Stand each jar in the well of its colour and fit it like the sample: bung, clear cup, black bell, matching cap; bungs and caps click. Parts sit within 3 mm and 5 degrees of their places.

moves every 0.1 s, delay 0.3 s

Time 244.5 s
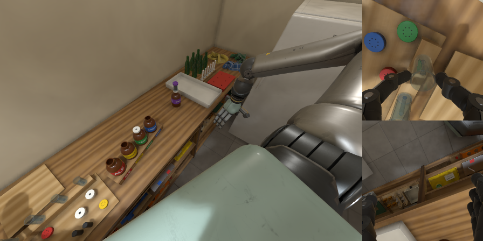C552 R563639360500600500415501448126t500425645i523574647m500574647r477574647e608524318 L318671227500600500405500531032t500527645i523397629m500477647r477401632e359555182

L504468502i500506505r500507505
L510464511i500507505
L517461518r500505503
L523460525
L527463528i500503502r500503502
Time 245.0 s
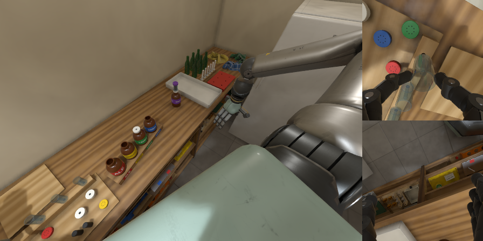C552 R563639360500600500414501448126t500425645i523574647m500574647r477574647e608524318 L319659227500600500405499531029t500525644i523406636m500478646r477408638e361552177

L530469532i500504502r500503502
L532475534
L533484536r500501501e494490524
L535491538i500504502e494489531
L535495539e494489533
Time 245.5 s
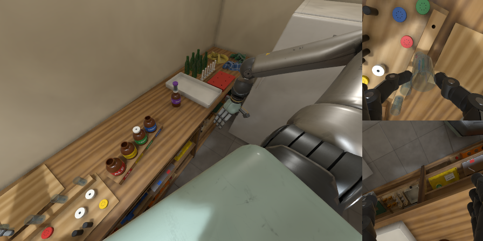C552 R563639360500600500414501448126t500425645i523574647m500574647r477574647e607524318 L332639243499600500405499531029t500525645i523414641m500478646r477414642e360548179

L536495539i500504502r500497498e495488536
L536494538e497486538
L536495538i500503501e500484543
L536494538e502485544
L535493538i500503501
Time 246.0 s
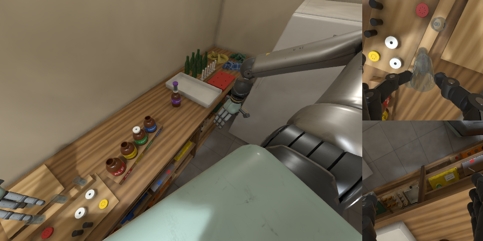C552 R563640360500600500415501448126t500425645i523574647m500574647r477574647e607524318 L351635264499600500405499531029t500525645i523418644m500478646r477414642e358542196

L535494539
L536495539e510489549
L535495538e513485547
L535494538e516489547
L536495538e517494545
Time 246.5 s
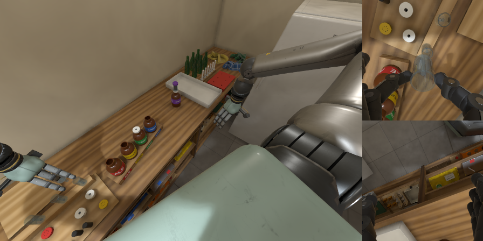C552 R563639360500600500414501448126t500425645i523574647m500574647r477574647e607524318 L371632286500600500405500531029t500525645i523422645m500478646r477414642e360535220

L536494539
L535494539
L535495538
L535494538500501500500
L535494538e533496542
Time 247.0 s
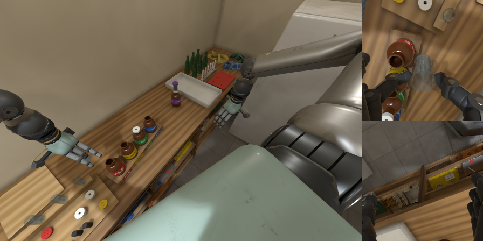C552 R563639360500600500414501448126t500425645i523574647m500574647r477574647e607524317 L388629305500600500405500531029t500525645i523422645m500478646r477414642e367531239

L535494539e539490541
L534495538e540493537
L535496538501500500500
L534497537
L531499534
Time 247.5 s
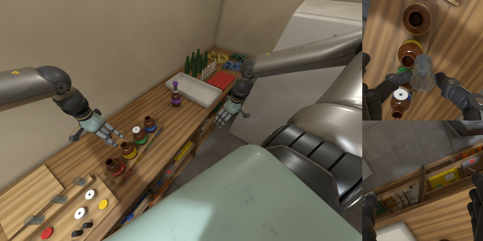C552 R563639360500600500414501448126t500425645i523574647m500574647r477574647e607524317 L410626329500600499405500531029t500525645i523422645m500478646r477414642e388528265

L529501531
L523503525
L516505517
L508504508
hold
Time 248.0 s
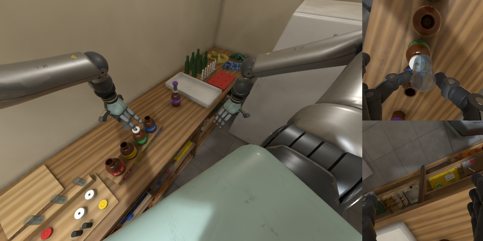C552 R563639359500600500414501448126t500425645i523574647m500574647r477574647e607524317 L426626347500600499405500531029t500525645i523422645m500478646r477414642e406532278

hold
hold
hold
hold
L500499497
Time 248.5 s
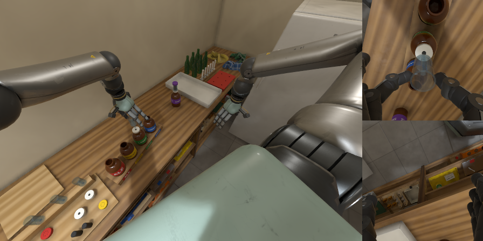C552 R563639359500600500415500448126t500425645i523574647m500574647r477574647e607524317 L430628352500600500405500531029t500525645i523422645m500478646r477414642e413534282

L499499497
L498499497
hold
hold
hold
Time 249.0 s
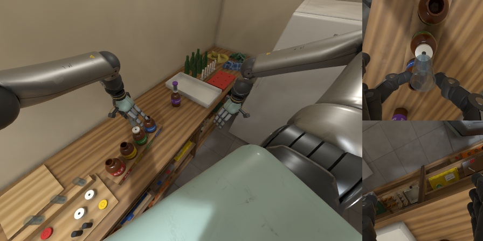C552 R563639359500600500414500448126t500425645i523574647m500574647r477574647e607524317 L430628352500600500405500531029t500525645i523422645m500478646r477414642e413534281

L500505498
L500511498
L499512498
L499508498
L499504498
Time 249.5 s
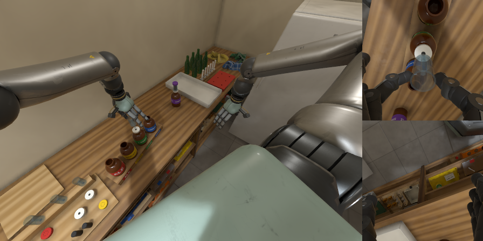C552 R563639359500600500415500448126t500425645i523574647m500574647r477574647e607524317 L430629352500600500405500531029t500525645i523422645m500478646r477414642e413535282

hold
hold
hold
L500511498t500494499m500508498r500499499
L500522498t500501500m500501500r500499500
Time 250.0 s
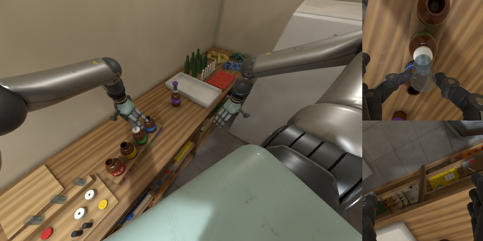C552 R563639359500600500414500448126t500425645i523574647m500574647r477574647e607524317 L430633352500600500405500531029t500525645i523422645m500478646r477414642e413537282

L500520498m500499500
L499509498r500499499
L499495497t500501500m500499500
L499484495t500501500i500498499m500499500
L498481493t500505500i500497499m500495500r500497499
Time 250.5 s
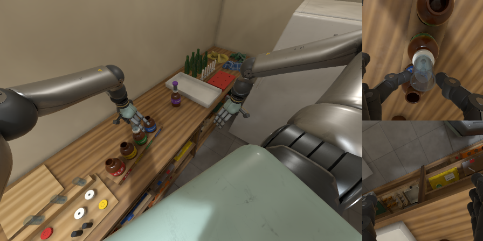C552 R563639359500600500414500448126t500425645i523574647m500574647r477574647e607524317 L430640352500600500405500531033t500527645i523422645m500476647r477414642e414542283

L497484490t500505500i500488493m500494500r500491494
L495490486t500504500i500484490m500495500r500489492e488489493
L491495481i500484490r500490493
L486503468i500487491r500493495
L482508456i500491493
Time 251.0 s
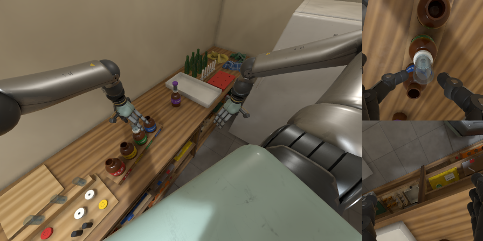C552 R563639359500600500414500448126t500425645i523574647m500574647r477574647e607524317 L429633348500600500405500531043t500531645i523413640m500471647r477408638e408536280

L479511451500500499500i500494495r500495495
L479513450r500495496
L480514450e467501471
L480513451e469502470
L481512453e471505469
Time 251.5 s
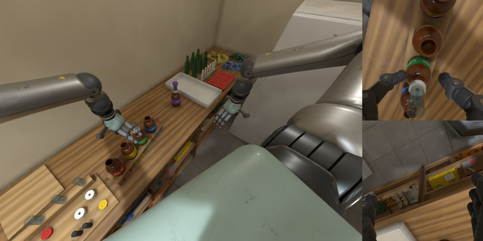C552 R563639359500600500415500448126t500425645i523574647m500574647r477574647e607524317 L419638327500600501405500531044t500532645i523398630m500470647r477400631e387536266

L480513452e473504467
L479514451
L479514451
L480515452
L480516452
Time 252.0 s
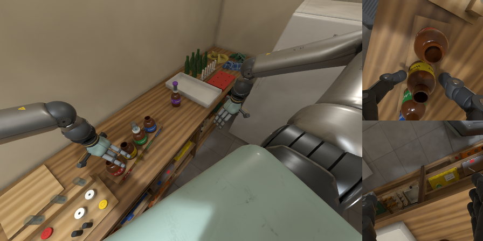C552 R563639360500600500414500448126t500425645i523574647m500574647r477574647e607524317 L408645302500600501405500531044t500532645i523398629m500470647r477397629e371537248

L481517453
L481517453e483519455
L480518452e486521453
L480518452e488522449
L480517452e493519446
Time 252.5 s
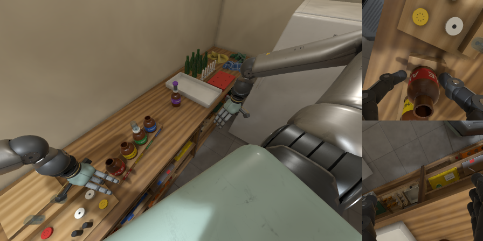C552 R563639360500600500415500448126t500425645i523574647m500574647r477574647e607524317 L399653279500600501405500531044t500532645i523398629m500470647r477397629e362541231

L480517453e498514449
L481517453e501515445
L481517453
L480517454
L481518455
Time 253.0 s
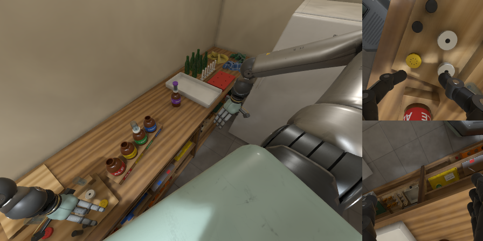C552 R563639360500600500414500448126t500425645i523574647m500574647r477574647e607524318 L388663254500600500405500531044t500532645i523398629m500470647r477397629e357551202

L482516458
L484514461
L487511468
L491508477
L496504488
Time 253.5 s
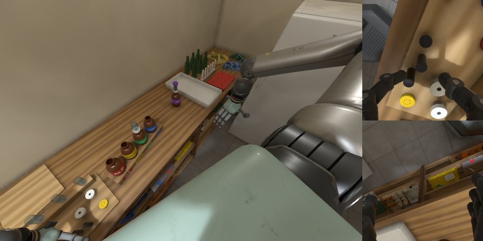C552 R563639360500600500415501448126t500425645i523574647m500574647r477574647e607524318 L377673231500600500405500531044t500532645i523398629m500470647r477397629e361556175

L499501496
hold
hold
hold
hold
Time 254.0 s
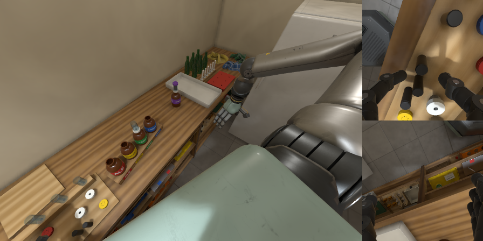C552 R563639360500600500415501448126t500425645i523574647m500574647r477574647e607524318 L373676223500600500405500531044t500532645i523398629m500470647r477397629e365556166

hold
L501499500
hold
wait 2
L501506499t500497500m500504500
L502513499t500495500m500505500
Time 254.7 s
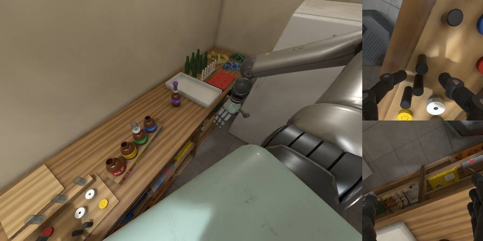C552 R563639360500600500415501448126t500425645i523574647m500574647r477574647e607524318 L374676223500600500405500531044t500532645i523398629m500470647r477397629e365556166

L501516499m500505500
L501514500t500495500m500505500
L500509499t500495500m500505500
Lt500495500m500505500
Lt500495500m500505500
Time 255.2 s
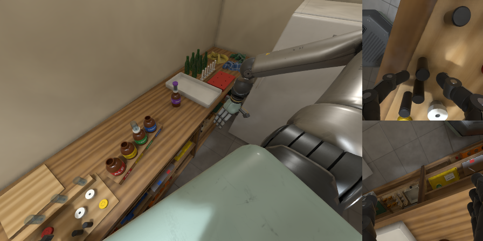C552 R563639360500600500415501448126t500425645i523574647m500574647r477574647e607524318 L374681223500600500405500531036t500528645i523398629m500475647r477397629e364557169

L501499499t500495500m500505500
Lt500495500m500505500
Lt500495500m500505500
Lt500495500m500505500
Lt500499500m500503499
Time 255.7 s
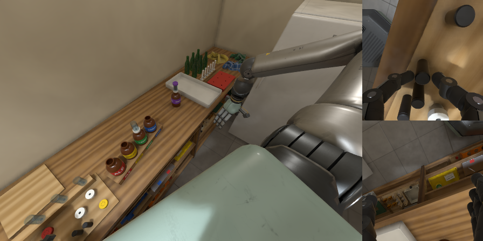C552 R563639360500600500415501448126t500425645i523574647m500574647r477574647e607524318 L374683223500600500405500531021t500521645i523398629m500482647r477397629e363558170

Lt500496498i500503502m500508496r500502502
L501498499t500493497i500506505m500513494r500506505
L501491500t500492497i500506505m500513495
L501482501t500491497i500506505r500506505
L503472505i500506505r500506505
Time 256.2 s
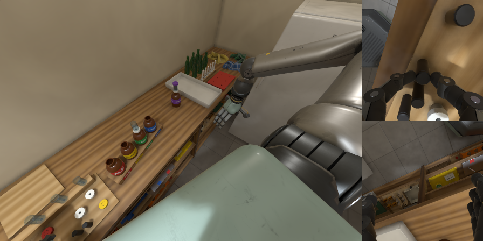C552 R563639360500600500414501448126t500425645i523574647m500574647r477574647e607524318 L374683223500600500405500531018t500519645i523399630m500484646r477398630e363558170

L506465510i500507505r500506505
L509463520i500507504r500507505
L513465529i500507504
L517472537i500507504
L519478543i500507504r500503502
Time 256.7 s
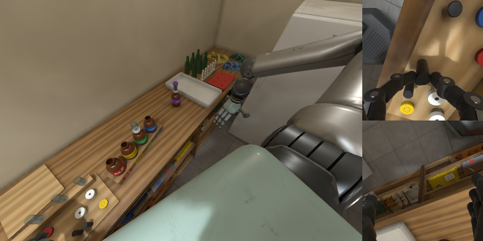C552 R563639360500600500415501448126t500425645i523574647m500574647r477574647e607524318 L376669227500600500405500531017t500519645i523409638m500485646r477407637e365556166

L519481544i500507504r500503502e487501551
L519482544i500507503
L520482543
L521481544
L520482544e499485558
